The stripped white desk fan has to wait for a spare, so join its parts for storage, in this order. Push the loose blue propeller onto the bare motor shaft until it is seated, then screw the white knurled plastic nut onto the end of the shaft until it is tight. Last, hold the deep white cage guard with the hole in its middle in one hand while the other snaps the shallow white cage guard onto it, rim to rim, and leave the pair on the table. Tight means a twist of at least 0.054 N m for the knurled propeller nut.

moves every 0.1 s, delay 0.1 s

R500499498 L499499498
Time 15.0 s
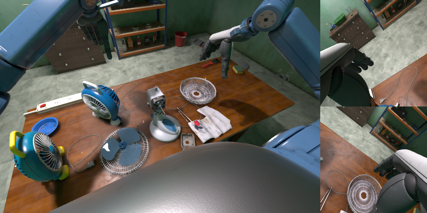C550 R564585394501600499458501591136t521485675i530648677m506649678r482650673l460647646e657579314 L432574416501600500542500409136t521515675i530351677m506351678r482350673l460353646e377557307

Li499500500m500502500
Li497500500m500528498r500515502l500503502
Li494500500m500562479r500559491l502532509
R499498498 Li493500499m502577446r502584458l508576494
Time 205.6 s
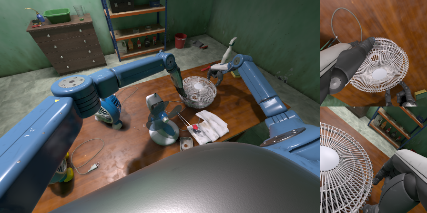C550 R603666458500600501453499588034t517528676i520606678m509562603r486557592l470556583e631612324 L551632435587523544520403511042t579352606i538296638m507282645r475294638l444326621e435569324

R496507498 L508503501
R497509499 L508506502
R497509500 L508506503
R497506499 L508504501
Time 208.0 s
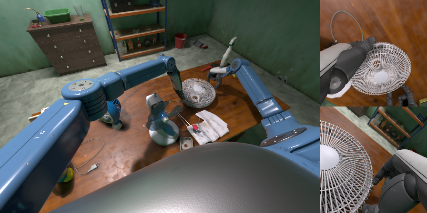C550 R604673460500600501453499588035t518528677i521606678m509562603r486557592l470556583e629615324 L550640436586527543524404513038t579352606i538296638m507290653r475294638l444326621e440572324

Lm500507506
R498499498 Lm499506505
Lm499505504
L501497497m499504503
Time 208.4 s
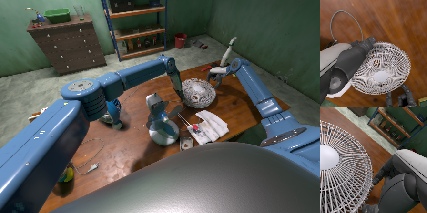C550 R604673460500600501453499588035t518528677i521606678m509562603r486557592l470556583e629615324 L550640436586526543523404513038t579352606i538296638m507289652r475294638l444326621e440572324

R498498498 L499498496m500502502
R499498498 L496498495
R500498499 L495498495m500501502
R503498500t502501500 L493498495m499500500
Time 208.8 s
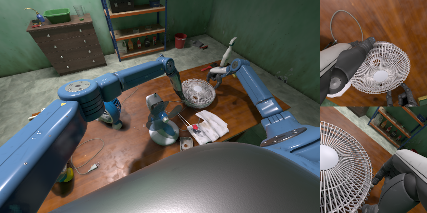C550 R604674460500600501453499588035t519528677i521605678m509562603r486557592l470556583e628615324 L549639435587525543522403512039t579352606i538296638m506289651r475294638l444326621e438573323

R505496501i500499500 L493499495m500498498
R507490502 L491501494501500498500m500494494
R507483502t501500500i500501500m499500503r500500502l500499502 L491504493501500498500m500494494
R504474501 L492509494502500497500
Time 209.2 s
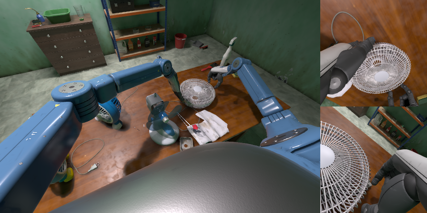C550 R606672461500600501453499588033t521528677i521604678m509562603r486557592l470556583e628614325 L546640434587522544520403511041t579352606i538296638m506285648r475294638l444326621e433573323

R499469498 L495513496502500496500
R491469494 L496516497503500496500
R482474488 L498516498503499496500
R471485482 L498514498502499496500
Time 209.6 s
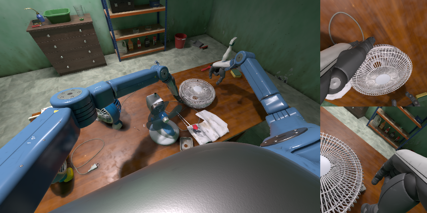C550 R605660460500600501453499588034t522528677i522605678m508561606r486557594l470555585e631610326 L545646433588516545515401507042t579352606i538296638m506283645r475294638l444326621e429579321

R464493479 L498511497501499497500
R460499477 L497505498
R459498477
R459498476
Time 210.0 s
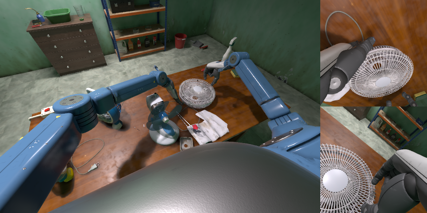C550 R591658452500600502453499588034t522528677i522605678m508561606r486557594l470555585e633612321 L545650433588513546511401506042t579352606i538296638m506283645r475294638l444326621e428585319

R460498477 L500498498
R464501479 L500498498501500500500
R469505482
R481508488
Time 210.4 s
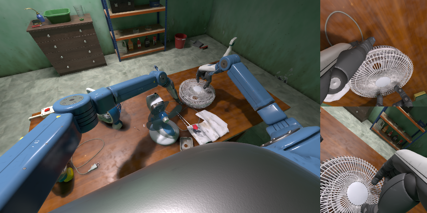C550 R576658444500600502453499588034t522528677i522605678m508561606r486557594l470555585e632617317 L545650433588512546511401505042t579352606i538296638m506283645r475294638l444326621e429585320

R493507495
R500504499
hold
hold
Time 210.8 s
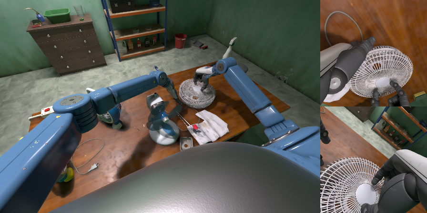C550 R572661442500600501453499588034t522528677i522605678m508561606r486557594l470555585e631619316 L545650433588512546511401505042t579352606i538296638m506283645r475294638l444326621e429585319

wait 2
R499498498
R499497498 L499498497
R498497497 L498497496
hold
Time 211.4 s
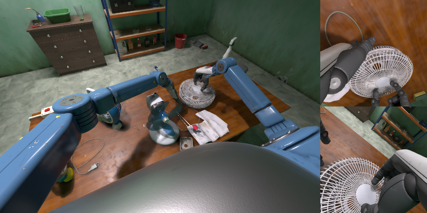C550 R572661442500600501453499588034t522528677i522605678m508561606r486557594l470555585e631619316 L545650433588512546511401505042t579352606i538296638m506283645r475294638l444326621e428585319

hold
hold
hold
R499500500t500503500i500496500 L503498499
R499503501t500507500i500493500 L505498500
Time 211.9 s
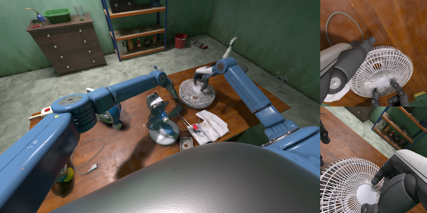C550 R572661442500600501453499588034t522528677i522605678m508561606r486557594l470555585e631619316 L544649432588512546511401505042t579352606i538296638m506283645r475294638l444326621e428585319

R499504501t500510500i500490500 L507498501
R499504501t499511500i499489500 L505499502
Rt500511500i500488500 L503498501
Rt500503499i500495499m500500499
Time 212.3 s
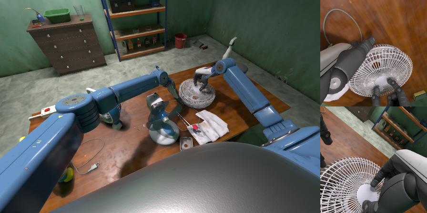C550 R572663442500600501453499588020t522538677i522596679m508561606r486557594l470555585e630619316 L547650433588512546511401506042t579352606i538296638m506283645r475294638l444326621e431585320

R500498498t501516496i502482495m500500497r500500497l501501498
Rt499500500i500497500m500501500r499500500l501500500
Rt499500501m500500501r500500501
Rt500497501i500503501l500500501
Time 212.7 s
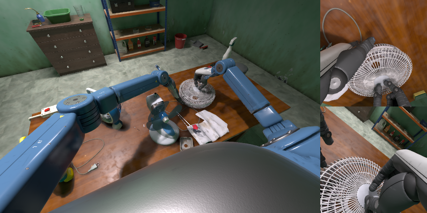C550 R572663442500600501453499588000t522550675i523581676m509562604r486557592l470556583e630620316 L547649434588512546511401505042t579352606i538296638m506283645r475294638l444326621e432585320

Rt502517495i503484494m500500497r500500498l500501498
Rt500501500i499501500m500501500r499500500l500501500 L500498498
Rt500505499i500496499m500500499r500500499l500500499 L501498498
Rt501508498i501492498m500500496r500500496l500500497 L502498499
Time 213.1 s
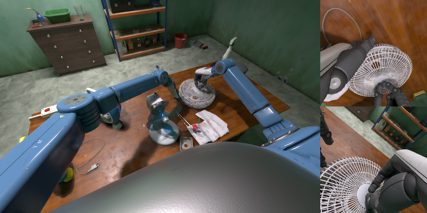C550 R572663442500600501453499588000t522556674i524576675m509562603r486557592l470556583e630620316 L547649434588512546511401505042t579352606i538296638m506283645r475294638l444326621e432585320

Rt500495502i499505502m500499501r500500501l500499501 L502498500
L502498500
Rm500500503r500500503l501500503 L502498499
Rm500500501r500500501 L502498499
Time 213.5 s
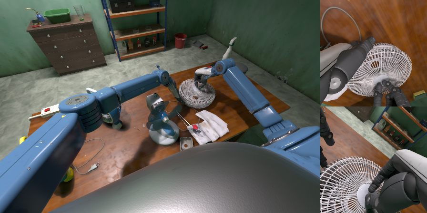C550 R572663442500600501453499588000t522550676i523582678m509562605r486557593l469555584e630620316 L548650434588512546511401505042t579352606i538296638m506283645r475294638l444326621e433585320

L502498499
L502498499
L502498499
hold
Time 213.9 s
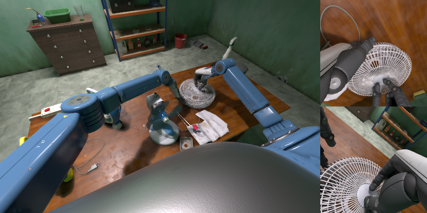C550 R572663442500600501453499588005t522547677i522585678m509562606r486557594l470556585e630620316 L549650435588512546511401505042t579352606i538296638m506282645r475294638l444326621e435585320

hold
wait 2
R500499499
R500500499 Lm501500500
R499501499
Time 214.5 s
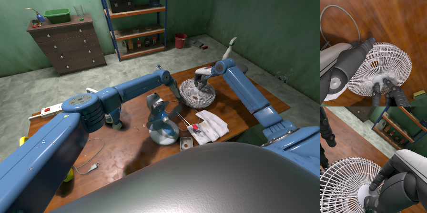C550 R572663443500600501453499588005t522547677i522585678m509562606r486557594l470556585e630620316 L549650435588513546511401506042t579352606i538296638m506282645r475294638l444326621e435585320

R499501499
R499501498
R500501498
R500501498
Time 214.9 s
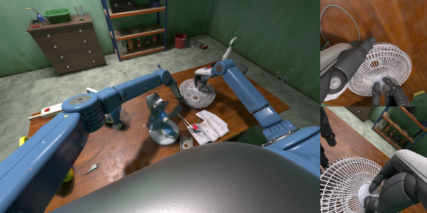C550 R572664443500600501453499588005t522547677i522585678m509562606r486557594l470556585e630620316 L550650435588513546511401506042t579352606i538296638m507282645r475294638l444326621e435585320

R500501499i500502500 Lm500501500
hold
L500498499
Ri499503500
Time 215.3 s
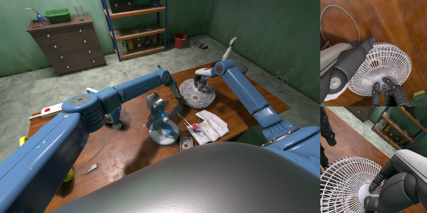C550 R572665443500600501453499588005t522547677i522584678m509562606r486557594l470556585e630620316 L549650435588512546511401506042t579352606i538296638m507283645r475294638l444326621e435585320

Lm500501502
Ri499503501 Li499505505m499505506r501504505
R499501498i499503501 Lm499508509
Rt499499500 Lm499509511
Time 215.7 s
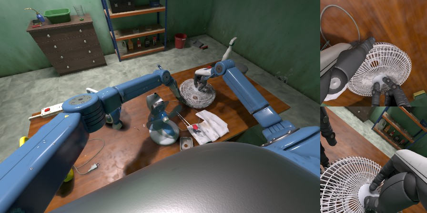C550 R572665443500600501453499588005t522547677i522585678m509562606r486557594l470556585e630620316 L549650435588513546511401506040t579352606i538299640m506283646r475296641l444326621e436585320

Lm499510511
Ri499504501 Lm500511510
Lm501502502
Rt501500500 Lm503498497
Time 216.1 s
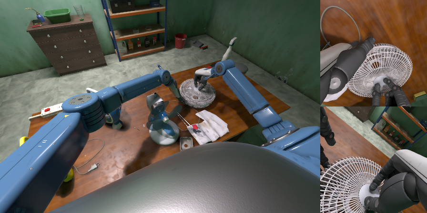C550 R572665443500600502453498588006t520546677i522586678m509562606r486557594l470556585e630620316 L549650435588514546512401506037t579352606i537301642m505288651r476298643l444326621e436585320

Lm503497495
R500501498 Lm503495493
Lm502497495
Ri500502500 Lm499500500
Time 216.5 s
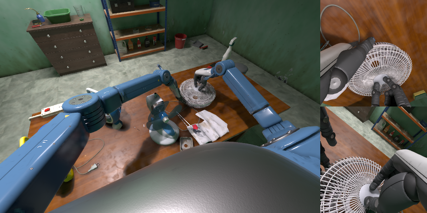C550 R572665443499600502453498588007t521546677i522587678m509562606r486557594l470556585e630620316 L550649435588513546511401506039t579352606i537301642m508283644r476298643l444326621e436585320

Lm498503504
Lm498503505
Ri499501501 Lm499502503
L500498498m499502503
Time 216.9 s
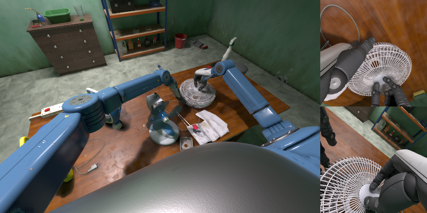C550 R572665443499600502453498588007t521546677i522587678m509562606r486557594l470556585e630620316 L550650435588512546511401506039t579352606i537301642m507284647r476298643l444326621e436585320

Lm498504504
L501498499m498505505
Ri500501500 L502498499m498506506
Lm499506505
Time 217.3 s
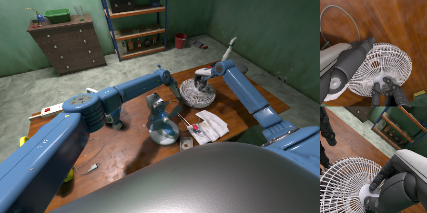C550 R572665443500600502453498588006t521546677i522587679m509562606r486557594l470556585e630620316 L550650435588513546512401506038t579352606i537301642m505286648r476298643l444326621e436585320

Lm500506505
Lm502505505
Ri500501500 Lm503504504
Lm504503504
L499497499m505503504
Lm504503504
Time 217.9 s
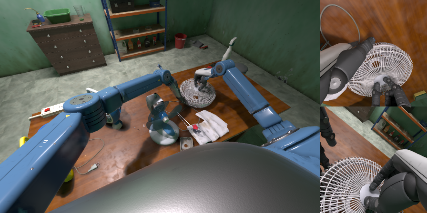C550 R572665443500600502453498588007t521546677i522587678m509562606r486557594l470556585e630620316 L550650435588513546512401506038t579352606i537301642m507286649r476298643l444326621e436585320

Ri499500500 Lm502503504
Ri500499500 Lm499503503
R499501498 Lm496503502
R499504498 Lm494498497
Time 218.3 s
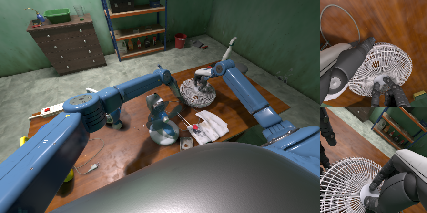C550 R572665443500600502453498588006t521546677i522587678m509562606r486557594l470556585e630620316 L550650435588513546512401506038t579352606i537301642m508286649r476298643l444326621e436585320

R499507498 Lm494498496
R499508498
R500510498 Lm501500500
R500513498 Lm503501502
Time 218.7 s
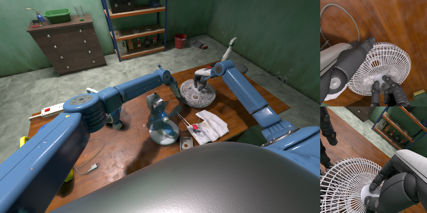C550 R572666443500600501453499588005t521548676i522586678m509562606r486557594l470556585e630620317 L550649436588512546511401505038t579352606i537301642m502284646r476298643l444326621e436585321

R500515498 Lm504502503
R500516498
R500517498
R500518498 Lm502501502
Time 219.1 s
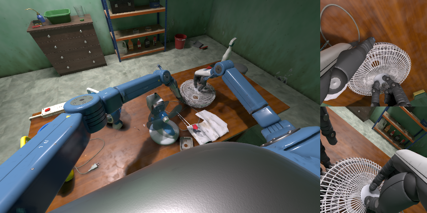C550 R572666444500600501453499588005t521547676i522586678m509562606r486557594l470556585e629620318 L550649436588512546511401505038t579352606i537301642m505285648r476298643l444326621e437585321

Ri500501500 Lm503502502
Rt500499501 Lm503502503
R500519497
Lm501502502
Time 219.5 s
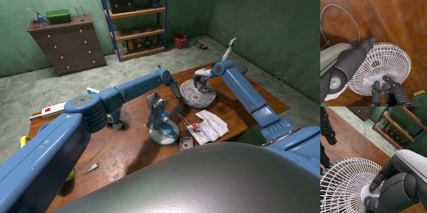C550 R572666445500600500453500588005t522547676i522585678m509562606r486557594l470556585e629620319 L550650436588512546511401506038t579352606i537301642m507286649r476298643l444326621e437585321

Lm500501500
R499518497t500498501i499501500 Lm498498497
Ri499502500 Lm498499497
Lm497500498
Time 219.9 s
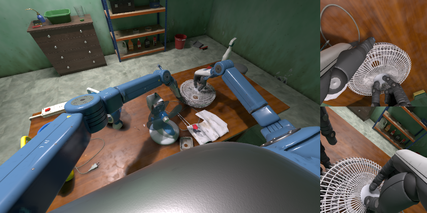C550 R572666444500600500453500588005t521547676i522586678m509562606r486557594l470556585e629620319 L550649436588512546511401506038t579352606i537301642m506285647r476298643l444326621e438585321

Ri499502501 Lm499501501
Lm501500502
Lm502501502
R500517497t500496501i499505501
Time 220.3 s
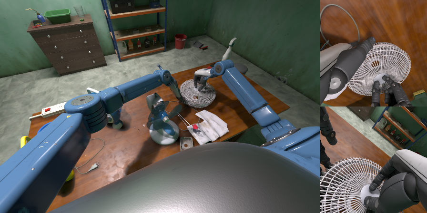C550 R572666444500600500453500588005t521547677i522585678m509562606r486557594l470556585e629620319 L550649436588512546511401505038t579352606i537301642m505285647r476298643l444326621e437585321

R500511497t500492501i498509500 L497499497m501501501
R500503497t500487501i498514500 L493497496m501501502
R501490496t500481501i498519500 L488493494m500501502
R504475495t500475501i499520500 L486486491m500500501
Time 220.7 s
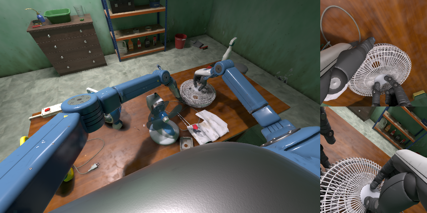C550 R572666443500600500453500588014t522543676i521594678m509562606r486557594l470556585e629620317 L548649435588513546511401506038t579352606i537301642m507286649r476298643l444326621e435585320

R515460493i500512500 L488475490m500500499
R525454490t500494499i501504500 L492465491
R534454488t500501499i501499500 L494458493
R537456489t500503500i500498500 L493457493
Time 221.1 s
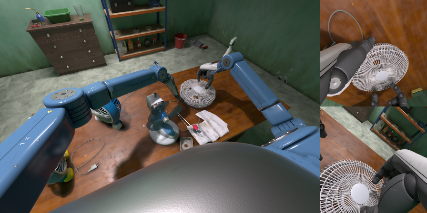C550 R579651441500600502453498588041t521523677i521609678m509562606r486557594l470556585e636615315 L544639432588512546511401505037t579352606i537301642m507287649r476298643l444326621e425579321

R538456490 L487455489
R537457490i500499500 L482453485
R532462490 L479452482500501499500
R525470491 L479451481
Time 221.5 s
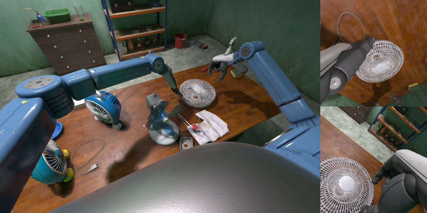C550 R594634437499600502453498588038t521525677i521608678m509562605r486557594l470556585e644606311 L538621428587513547512401506037t579352606i537301642m507286648r476298643l444326621e413567321

R514483495 L480452480
L481452482
L484459484
R500499499 L487468488
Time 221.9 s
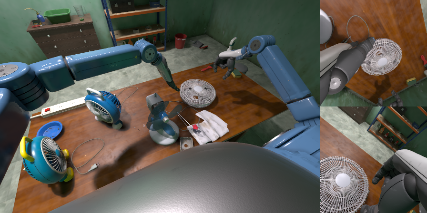C550 R599628436499600501453499588038t521525677i521608678m509562605r486557594l470556585e647602311 L530602421587513547511401506037t579352606i537301642m507286648r476298643l444326621e400555319

L493482492
R500498498 L497492496
hold
hold
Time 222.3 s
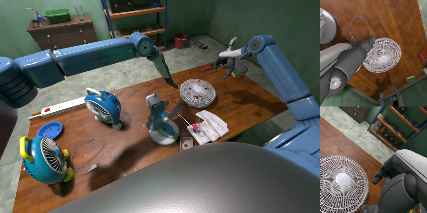C550 R600628436500600501453499588038t521525677i521608678m509562605r486557594l470556585e648602311 L528595418588513546511401506037t579352606i537301642m507286648r476298643l444326621e395550318

hold
hold
hold
hold
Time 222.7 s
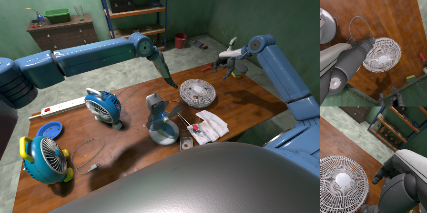C550 R599628436500600501453499588038t521525677i521608678m509562605r486557594l470556585e647602311 L528596418588512546511401506037t579352606i537301642m507286648r476298643l444326621e395551317

hold
hold
hold
hold
